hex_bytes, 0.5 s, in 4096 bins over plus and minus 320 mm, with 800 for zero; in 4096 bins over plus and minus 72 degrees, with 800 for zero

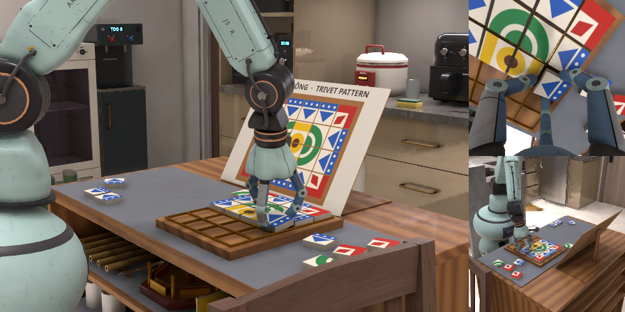R 70 365 1155, 4 98 20, 63 13 -76, 45, tips 0 -27 145, 30 13 146, -29 13 146. Base. Camera 418, 0 21 98, 100 0 0

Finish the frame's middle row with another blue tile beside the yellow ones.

8008008008008008007A980079780E87184D80D79883B812800800800
